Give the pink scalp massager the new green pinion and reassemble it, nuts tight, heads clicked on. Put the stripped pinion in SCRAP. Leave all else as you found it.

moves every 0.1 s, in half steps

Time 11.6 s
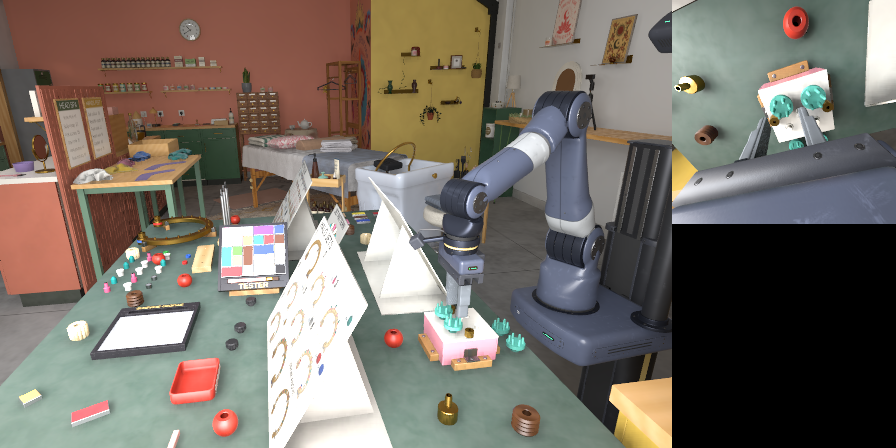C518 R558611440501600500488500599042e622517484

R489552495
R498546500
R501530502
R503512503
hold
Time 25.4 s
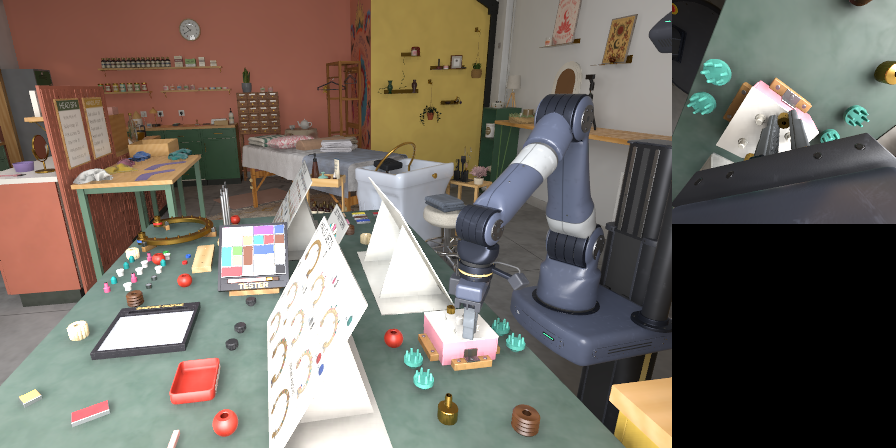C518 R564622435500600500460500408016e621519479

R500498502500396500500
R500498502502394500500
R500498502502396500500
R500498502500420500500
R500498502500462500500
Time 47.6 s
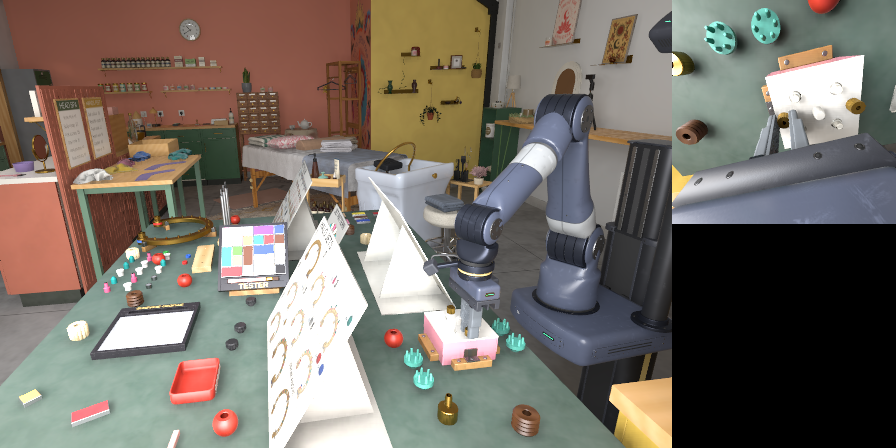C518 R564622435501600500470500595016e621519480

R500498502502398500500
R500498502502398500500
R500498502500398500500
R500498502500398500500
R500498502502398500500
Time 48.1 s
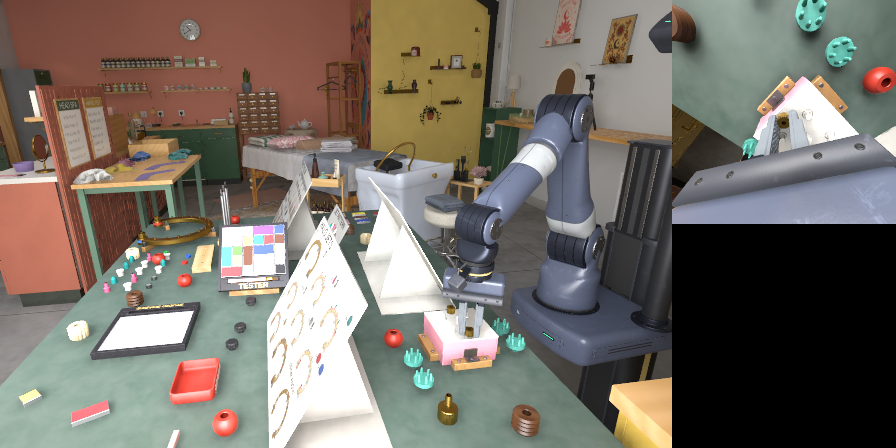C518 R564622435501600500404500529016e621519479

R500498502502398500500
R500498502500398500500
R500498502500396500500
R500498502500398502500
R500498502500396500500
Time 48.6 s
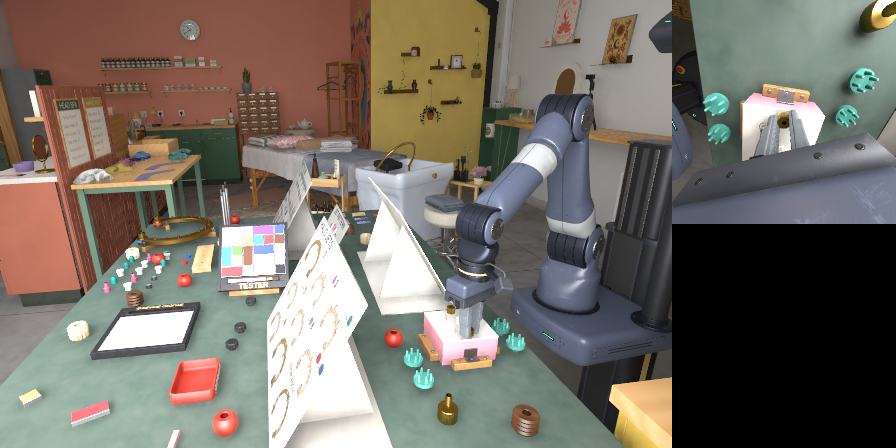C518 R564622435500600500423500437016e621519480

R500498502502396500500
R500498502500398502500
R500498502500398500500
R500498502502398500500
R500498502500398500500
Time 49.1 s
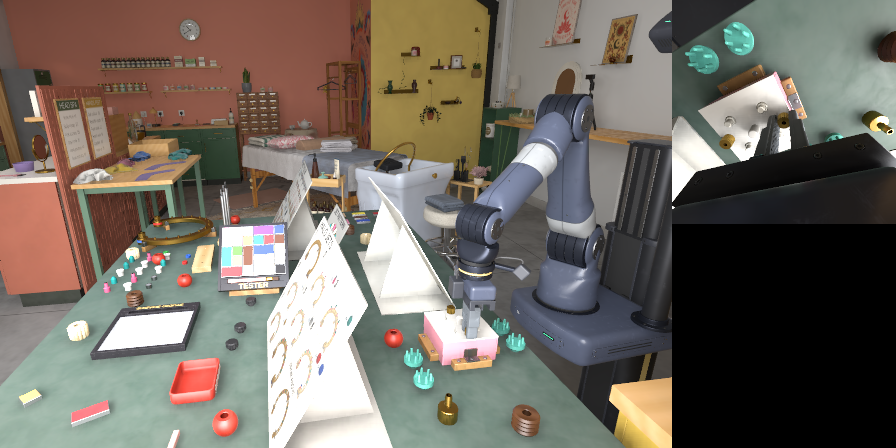C518 R564622435500600500509500400016e621519480

R500498502500404500500
R500498502500440502500
R500498502500478502500
hold
hold
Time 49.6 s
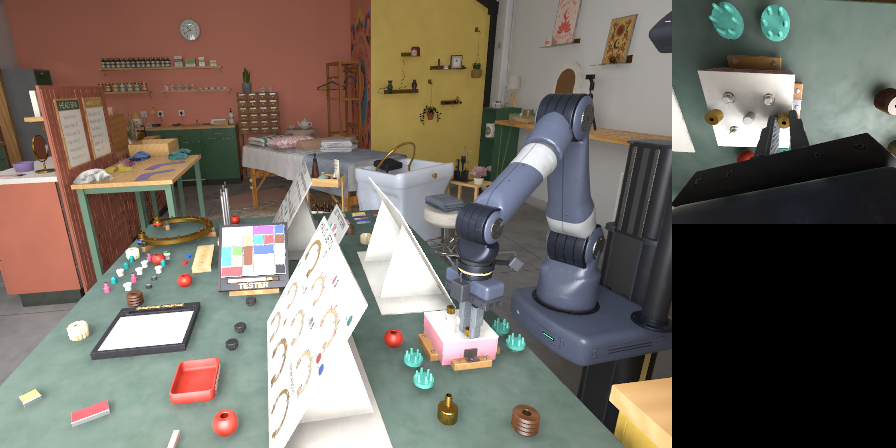C518 R564622435500600500545500410016e621519480

R500498502500502500510
hold
hold
hold
R502500500500506500500
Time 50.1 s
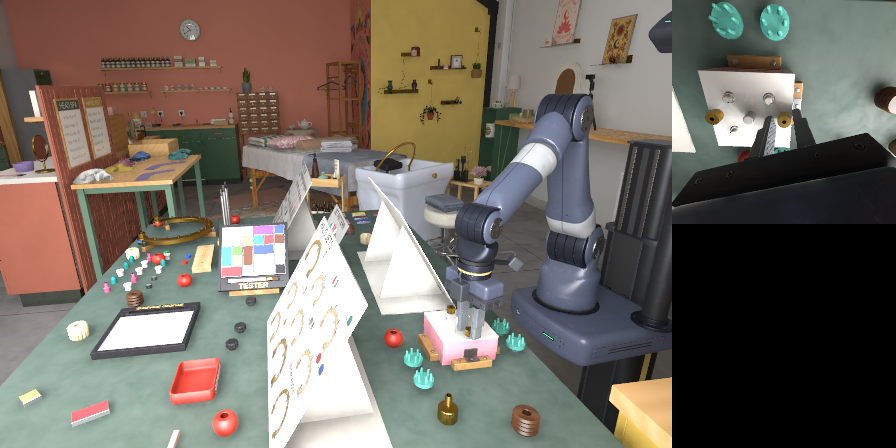C518 R564622435500600500543500410026e621519480

R502500500500542500500
R501498502500582500500
R501498502500600500500
R500498502500600502500
R500500502500602502500
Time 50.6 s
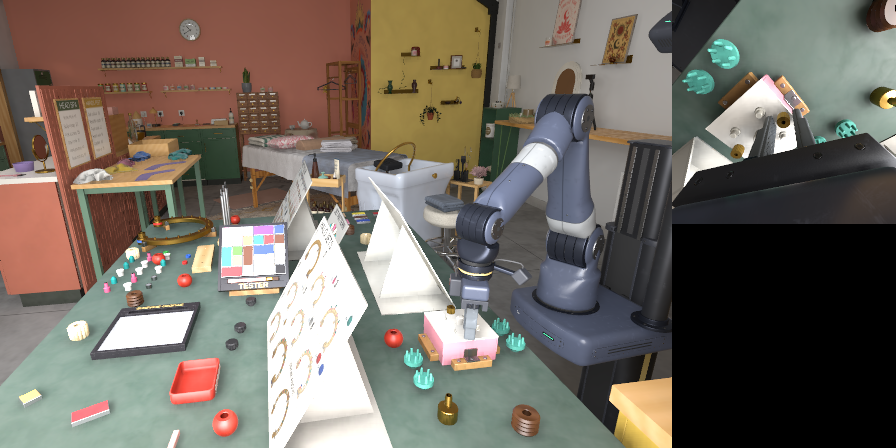C518 R564622435499600500466500406026e621519480

R501498502500602500500
R501498502498602500500
R501500502498600500500
R501500502500602500500
R500498502500602500500
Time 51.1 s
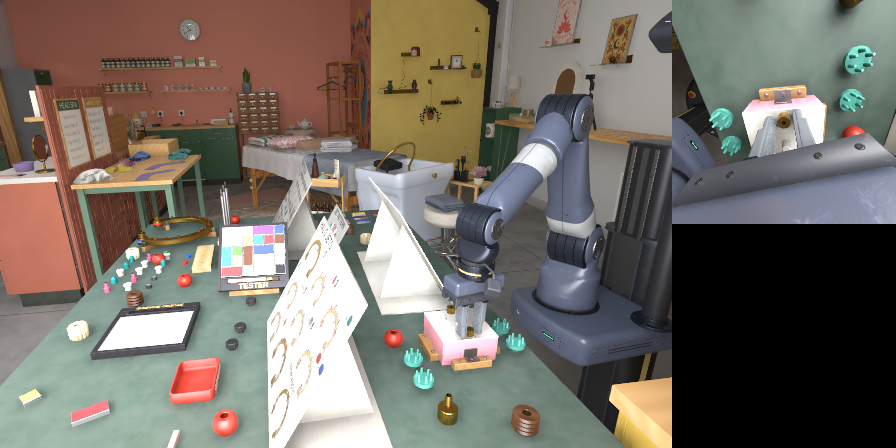C518 R564622435500600501403500476026e621519480

R500498500500602500500
R501498502500602500500
R501498502498604500500
R501498502498604500500
R501500502500600500500
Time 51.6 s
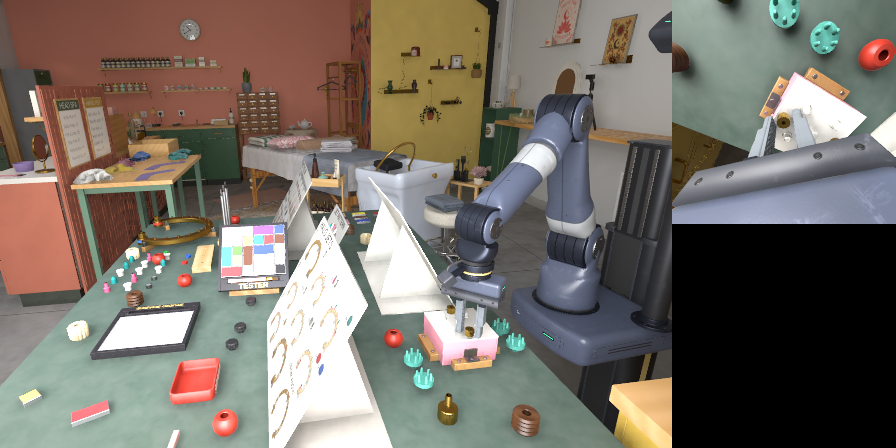C518 R564622435501600500426500568026e621519480

R500500500500602500500
R500498500500602502500
R501498502500602502500
R501498502498602500500
R501498502498604500500
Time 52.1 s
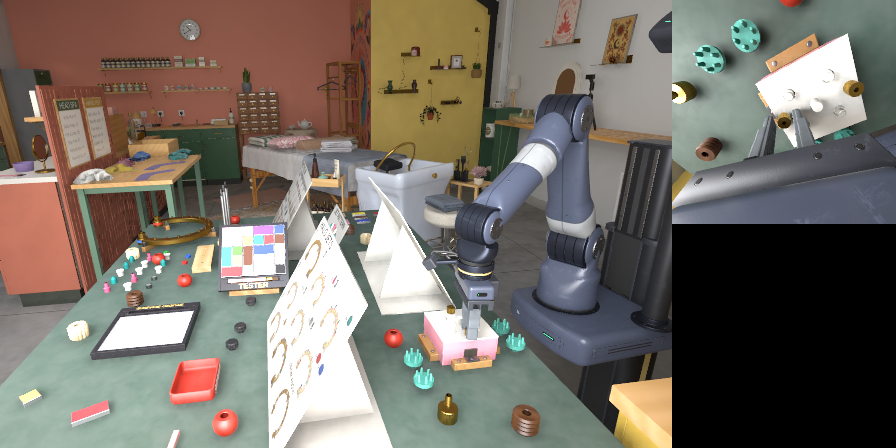C518 R564622435501600500515500599026e621519480

R501500502500602500500
R502500500500602500500
R500498500498602501500
R500498502498602501500
R500498502500602500500
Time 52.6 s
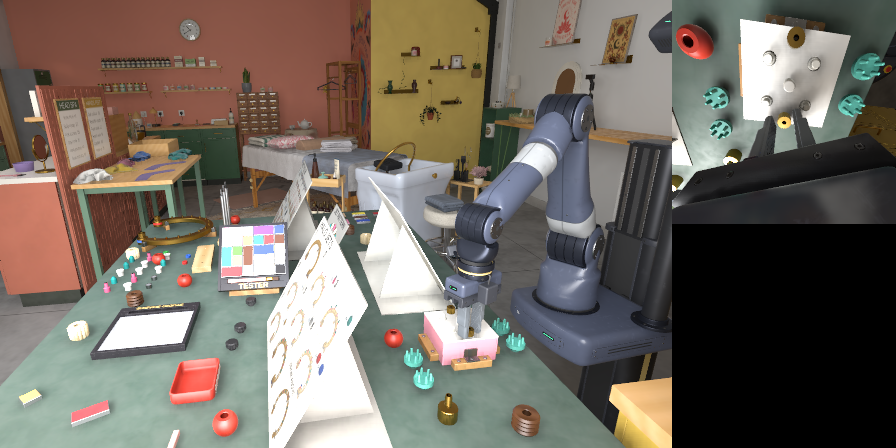C518 R564622435500600500590500543026e621519480

R500500502500602500500
R501500502498602500500
R501498502498604500500
R500498502500604500500
R500498500500594502500
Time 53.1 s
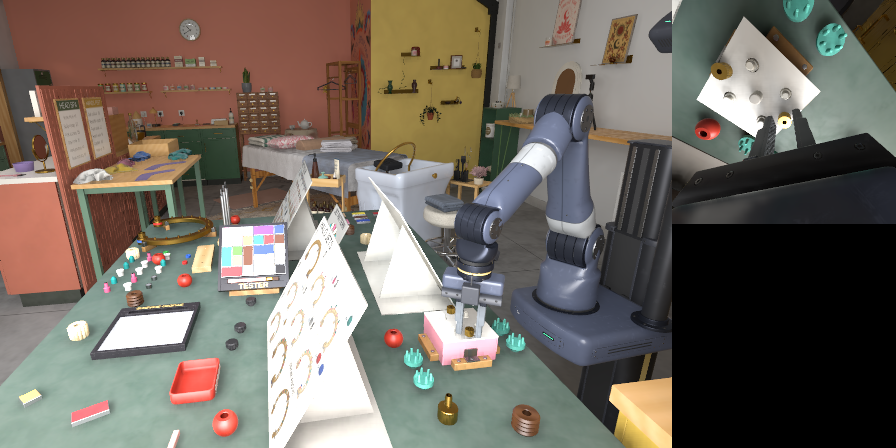C518 R564622435500600500587500450026e621519480

R502498500500560502500
hold
hold
hold
R500500502500500500474
hold
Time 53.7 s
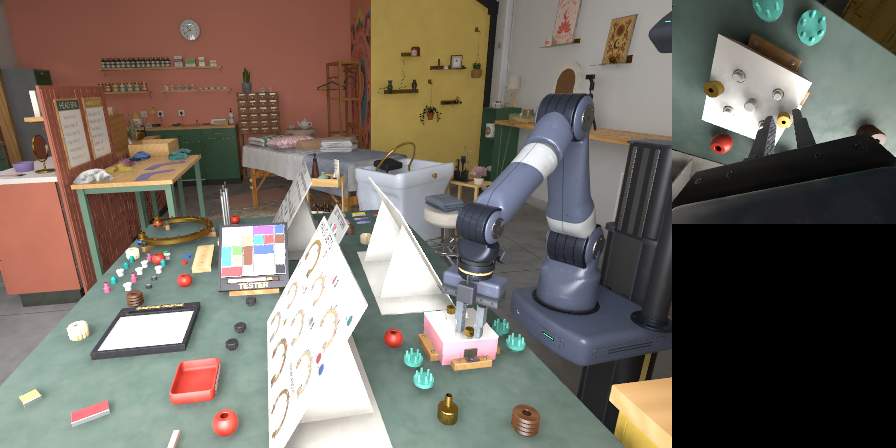C518 R564622434499600500577500436025e621519480

hold
hold
hold
hold
R501498502500476500500
R501498502500434500500
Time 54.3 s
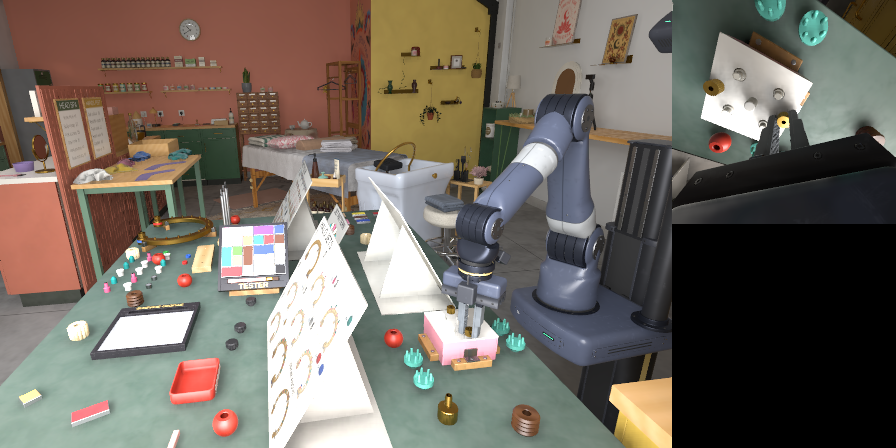C518 R564622434499600500578500438016e621519480

R501498502500406500500
R501498502500400500500
R501498504502398500500
R499498504502398500500
R499496504502398500500
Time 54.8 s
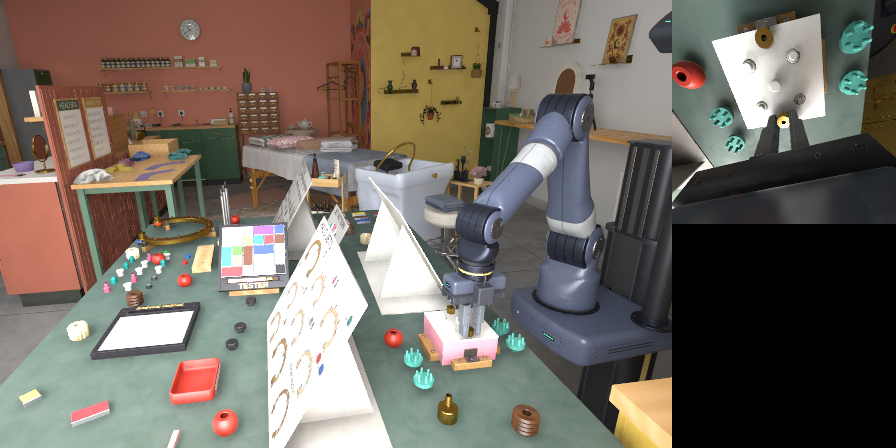C518 R564622434500600499598500522016e621519480

R499496504502396500500
R499496504502396500500
R499496504502396500500
R500496502502398500500
R498496501502396500500
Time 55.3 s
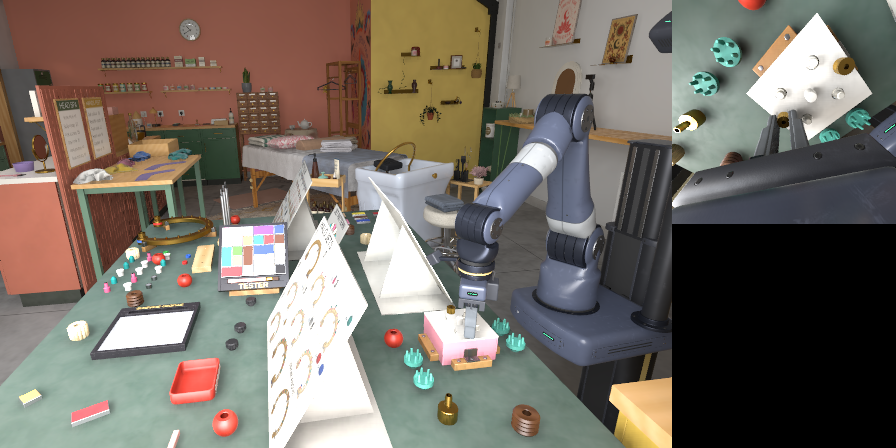C518 R564622435501600500526500596016e621519480

R498496501502398500500
R498496501500398500500
R498496501500398500500
R498496501500398502500
R498496501500396502500
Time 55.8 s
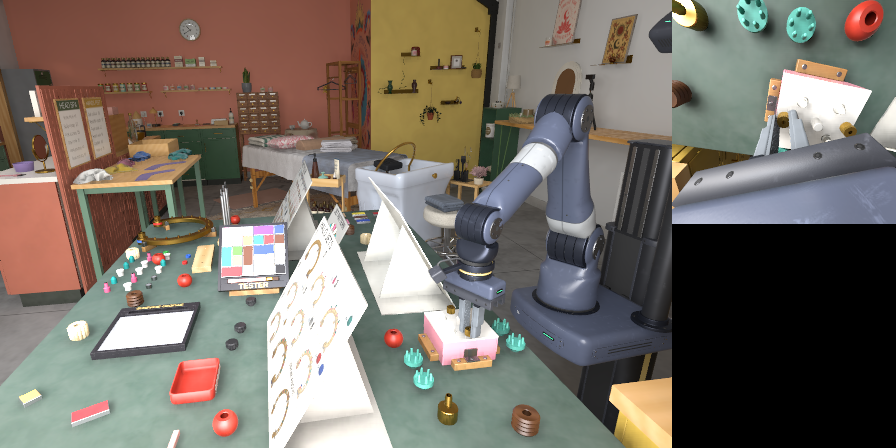C518 R564622435501600500434500576016e621519480

R498494500502398500500
R498494500502398500500
R500498500500398500500
R500498502498398501500
R500498502500396502500
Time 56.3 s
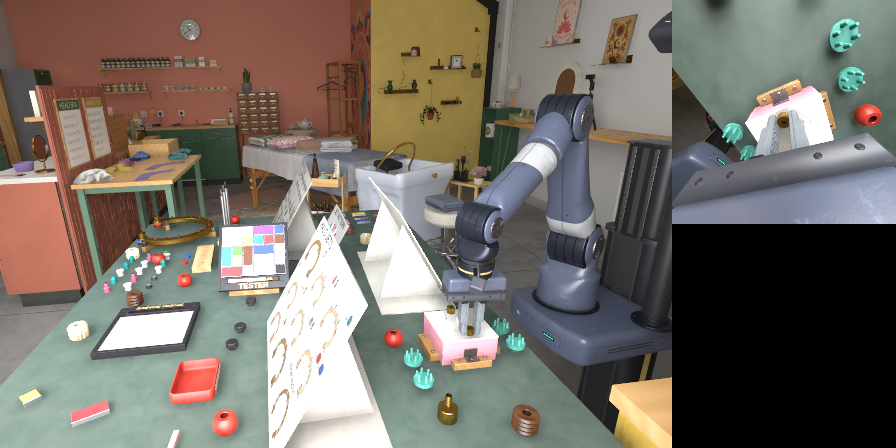C518 R564621435500600500401500488016e621519480

R500498500500420500500
R502498500500462500500
R500498502500490500500
hold
hold
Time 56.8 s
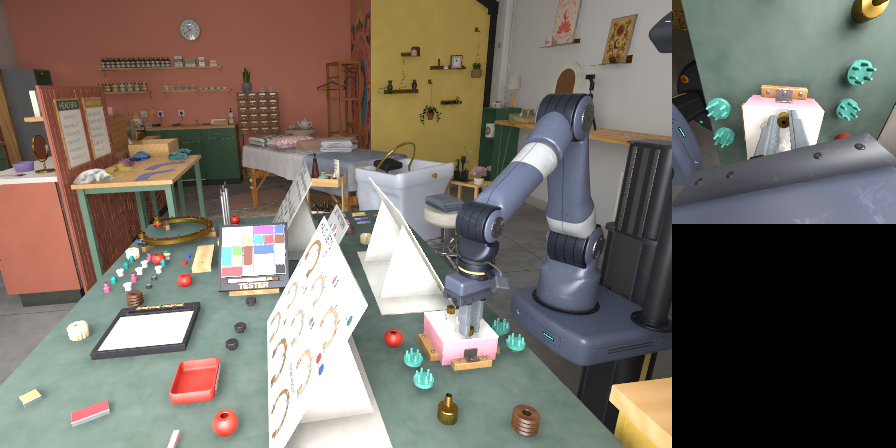C518 R564621435500600501412500453016e621519480

R502480500500504500500
R502464499500508500500
R501470496500518500500
R501486494500530500500
R502494492500536500500
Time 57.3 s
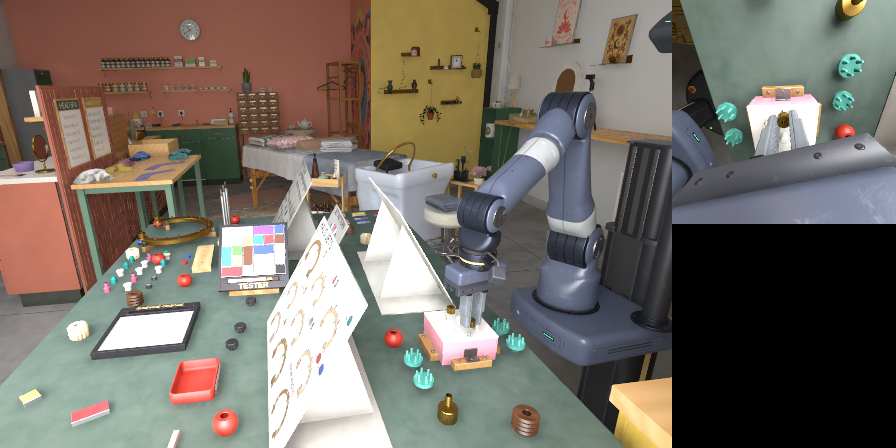C518 R564616433500600501406500466016e623518481

R502498490500536500500
R502498490498536500500
R502498490498536500500
R502498490500536500500
R502500490500536500500
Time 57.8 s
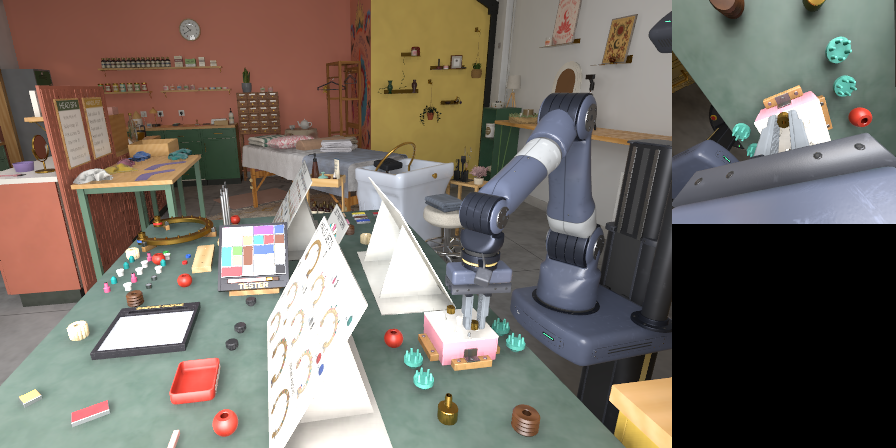C518 R564615431500600500400500497016e623518479

R502500492500536502500
R502498492500536500500
R502498492500536500500
R502500490498534500500
R502498490498534500500
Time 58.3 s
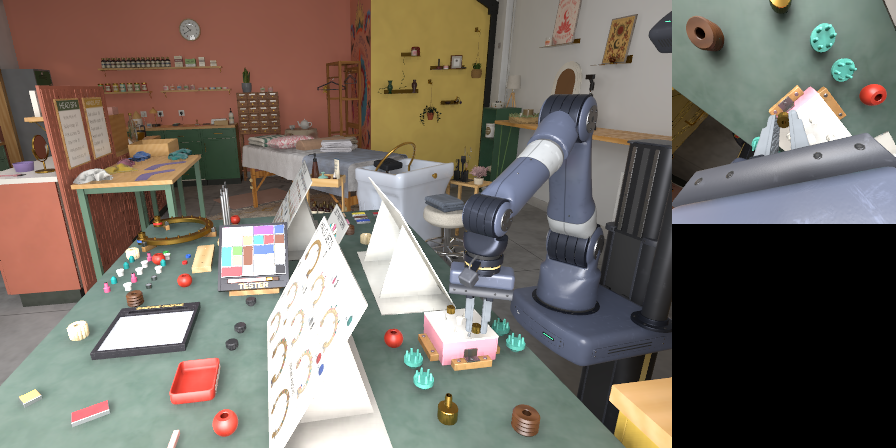C518 R565616427500600500406500534016e622519478

R502498492500536500500
R502498492500536500500
R502498490500536500500
R502498490500536500500
R502498492500536500500
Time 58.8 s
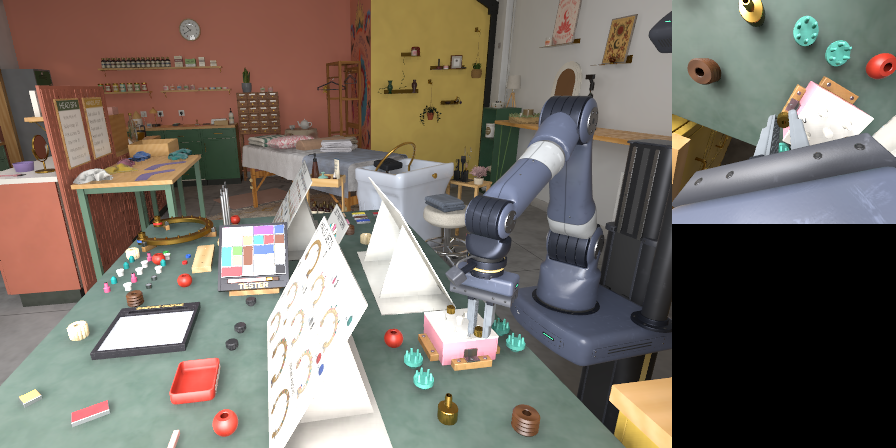C518 R565615424501600501423500564016e622520476

R502498492500536502500
R502500490498536501500
R502500490498536500500
R502500492500536500500
R502500492500536500500
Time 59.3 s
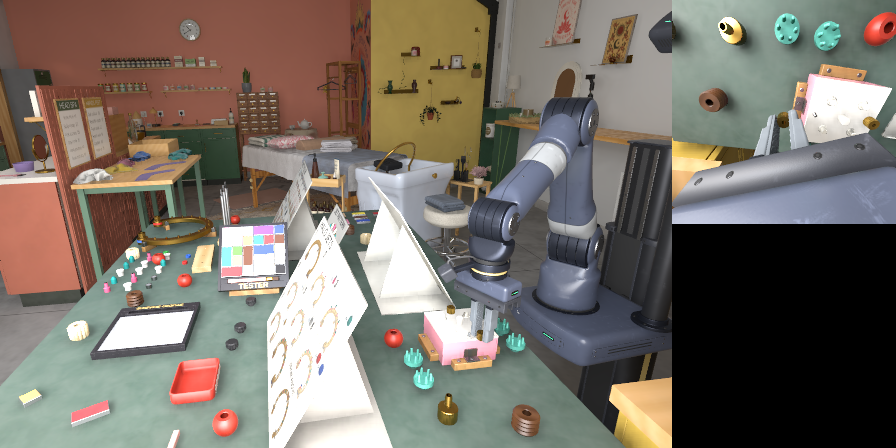C518 R565616422500600500450500586016e621521474

R502502492500536500500
R502506492500536500500
R502514490498534500500
R502536492498530500500
R501558494500524500500
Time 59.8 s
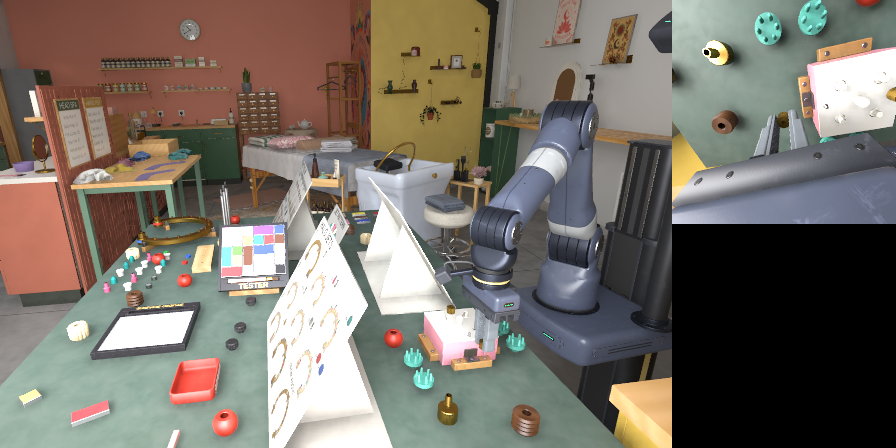C518 R566619419501600500478500598016e620522472

R501570496500514500500
R502572500
R501556502
R501536502
R500516502
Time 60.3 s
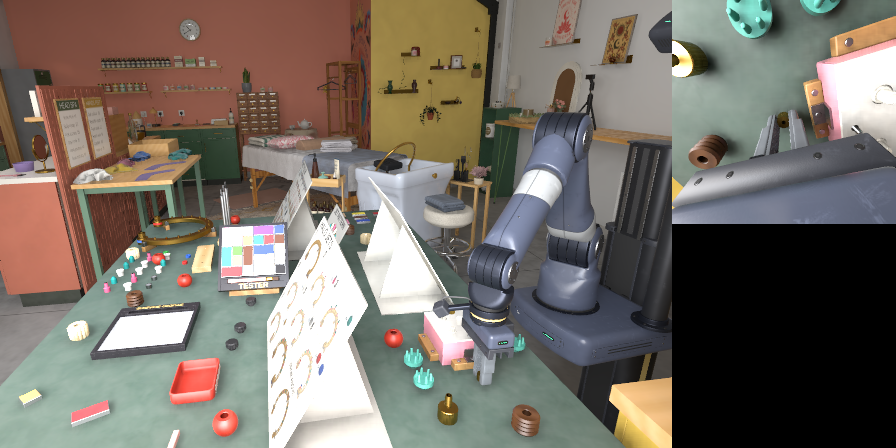C518 R566637418501600500487500599016e615528466

hold
hold
R500500502500500500510
hold
R501500502
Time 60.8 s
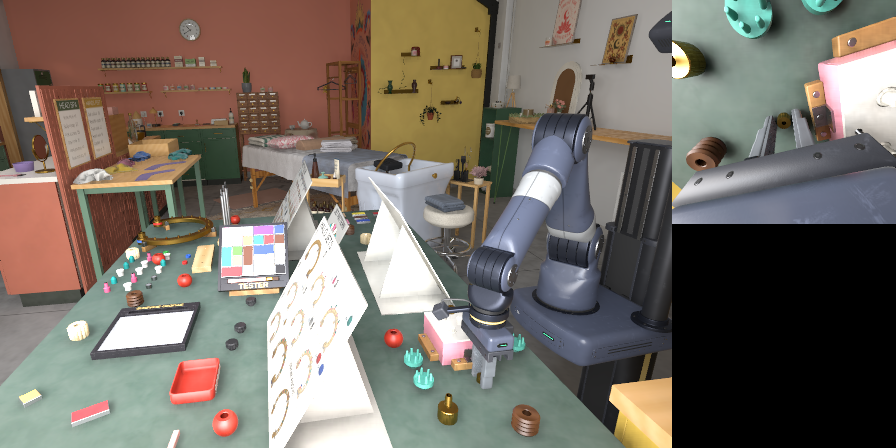C518 R566637418501600500487500599026e614528466

hold
R501480502
R501450502
R500422506500502502500
R499404512500508502500
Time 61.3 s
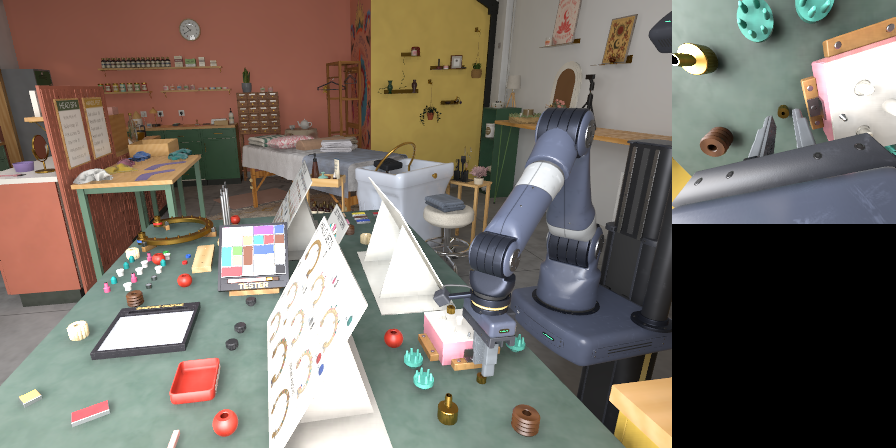C518 R566630418501600500487500599026e618524469

R498418526500516500500
R495450546500528500500
R494480556500536500500
R494494558500536500500
R494500558500536500500
